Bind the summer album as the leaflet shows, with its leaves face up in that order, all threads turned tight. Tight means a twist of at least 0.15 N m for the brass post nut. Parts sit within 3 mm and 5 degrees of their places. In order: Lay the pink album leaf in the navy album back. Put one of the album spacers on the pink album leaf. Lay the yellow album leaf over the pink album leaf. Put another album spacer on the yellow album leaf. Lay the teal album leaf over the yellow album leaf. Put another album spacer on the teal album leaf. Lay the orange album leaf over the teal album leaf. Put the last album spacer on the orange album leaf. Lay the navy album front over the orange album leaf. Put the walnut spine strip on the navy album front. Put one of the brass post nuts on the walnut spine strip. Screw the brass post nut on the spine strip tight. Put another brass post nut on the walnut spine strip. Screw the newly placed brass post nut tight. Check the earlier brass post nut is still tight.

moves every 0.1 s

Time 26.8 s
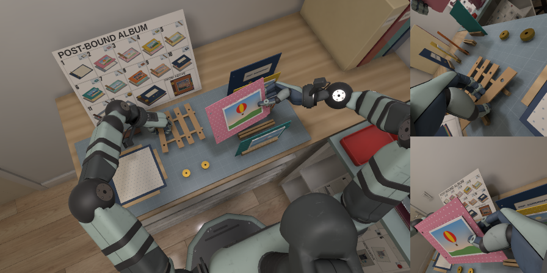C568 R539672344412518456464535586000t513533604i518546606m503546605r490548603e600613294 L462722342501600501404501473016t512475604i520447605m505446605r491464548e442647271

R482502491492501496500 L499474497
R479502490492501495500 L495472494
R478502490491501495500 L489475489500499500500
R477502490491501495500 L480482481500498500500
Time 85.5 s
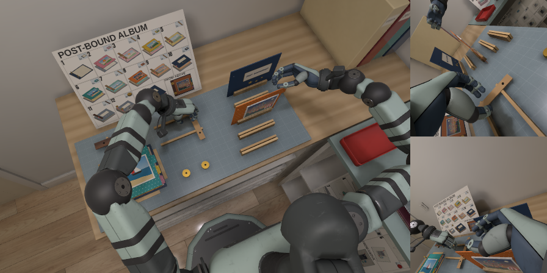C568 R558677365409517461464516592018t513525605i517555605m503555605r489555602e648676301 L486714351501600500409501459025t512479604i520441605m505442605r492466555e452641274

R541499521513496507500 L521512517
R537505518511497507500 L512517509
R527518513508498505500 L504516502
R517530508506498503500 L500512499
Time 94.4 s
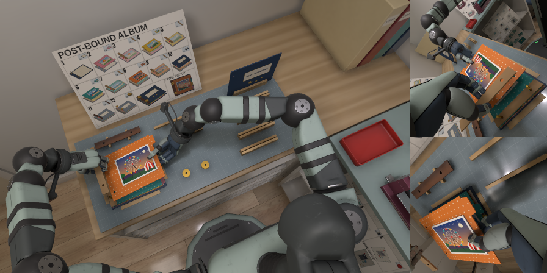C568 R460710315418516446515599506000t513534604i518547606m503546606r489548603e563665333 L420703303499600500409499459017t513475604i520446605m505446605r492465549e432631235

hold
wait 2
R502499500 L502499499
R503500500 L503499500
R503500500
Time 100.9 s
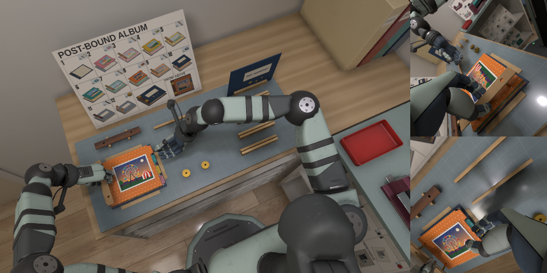C568 R465712322414534462531594515018t513524604i518554606m504554605r489555603e563659332 L421718297503600500408502461017t513475604i520446605m505446605r492465549e428637234

L502501500
L502502500
L502503500
L501502500
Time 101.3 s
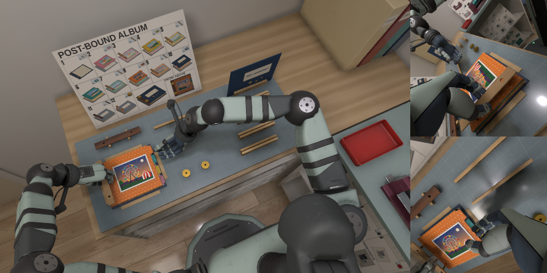C568 R465712322414534462531594515018t513524604i518554606m504554605r489555603e563659332 L421720297503600500408502461017t513475604i520446605m505446605r492465549e427637235

L501502499
L502502499
L502502499
L501502499
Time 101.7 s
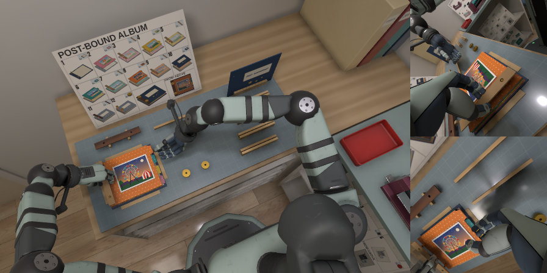C568 R465712322414534462531594515018t513524604i518554606m504554605r489555603e563659332 L421721297503600500408502461017t513475604i520446605m505446605r492465549e427638235

hold
L501500499
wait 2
L501502500
L501504500
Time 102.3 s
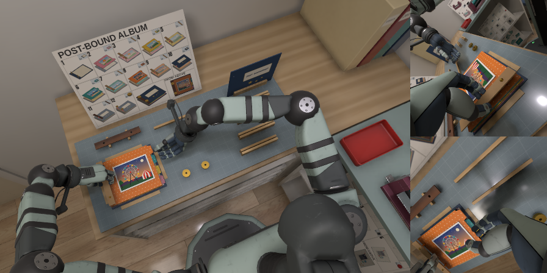C568 R465712322414534462531594515018t513524604i518554606m504554605r489555603e563659332 L421722297503600500408502461017t513475604i520446605m505446605r492465549e427638235

L502505499
L502505499
hold
hold
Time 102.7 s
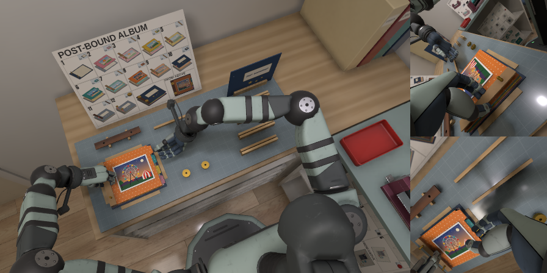C568 R465712322414534462531594515018t513524604i518554606m504554605r489555603e563659332 L421724297503600500408502461017t513475604i520446605m505446605r492465549e426639236

L501499499
hold
R502499500 Lt500496499r500499499
R505495500502500502500 Lt500499500i500501500m500501500r500500499
R510488501505499503500 Lt500501500i500499500m500499500r500501500
R518479502509498506500 Lr500501501
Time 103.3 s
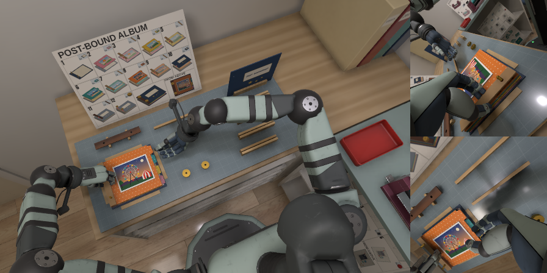C568 R467710322414534462529594518018t513524604i518554606m504554605r489555603e566658332 L421724297503600500408502461018t513476604i520445605m505446605r492465548e426639236

R524473504512497508500 L502498499t500501500i500499500m500499500r500500501
R527469505514497509500 L502495499t500501500i500498500m500499500
R528467505515497510500 L501491500500499501500t500503500i500497500m500497500
R529466505515497510500 L501484501500498501500t500504500i500496500m500496500
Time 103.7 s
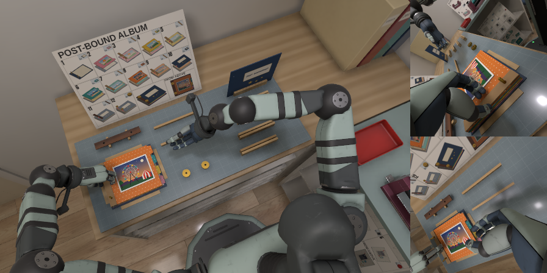C568 R476699325411530465517592535018t513524604i518554606m504554605r489555603e582652333 L421723297503600500408502460020t513477604i520444605m505444605r492465549e427638235

R529467506515497510500 L502479502500496500500m500496500r500501503
R530471510514497510500 L502480507500491500500t500503500i500498500r500501504
R532477516514497509500e542508495 L502484513500485500500r500501505
R536485524513497509500 L503491519500480500500m500499500
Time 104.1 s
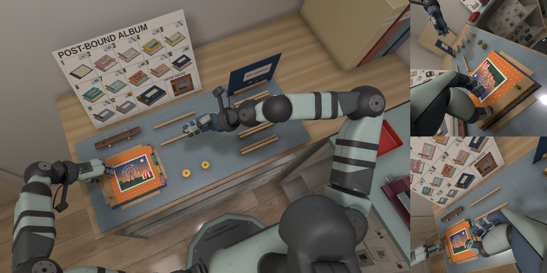C568 R491684330409523467499581558018t513524604i518554606m504554605r489555603e601651330 L421714300502600500415502448029t512481604i520440605m505440605r492466553e428636232

R538492531512497508500 L503497522500476501500r500500502
R540495534512497508500 L503499522500474501500r500500501
R541496534512497508500 L503499522500474500500r500500501
R541497534511497508500 L504500522500475500500
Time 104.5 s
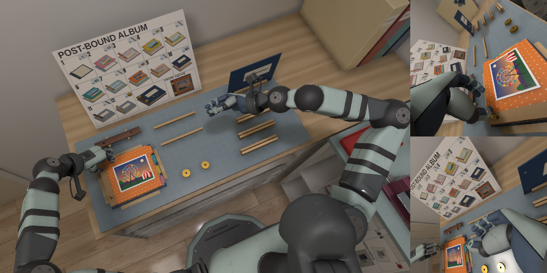C568 R508681345407517466487569572018t513524604i518554606m504554605r489555603e621660325 L422714311502600500441502420029t512482604i520440605m505439605r492466555e428635231

R540496535511498508500 L503500523500475501500
R540497536512498508500 L503500523500474501500
R540497536512497508500 L503500522501474501500
R540496535512497508500 L503500522501475501500
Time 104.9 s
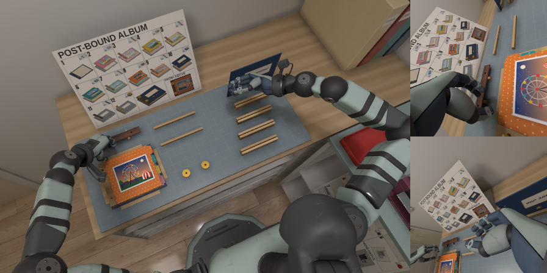C568 R525680361407512465476553582018t513524604i518554606m504554605r489555603e634668318 L423714321501600501476501403029t512482604i520440605m505439605r492466555e430634235

R540497534512498507500 L502500522500475500500e507498519
R540497534512498508500 L502500522500474500500e509498522
R539497535512497508500 L502500522500474501500
R540496535512497508500 L503502522500476501500
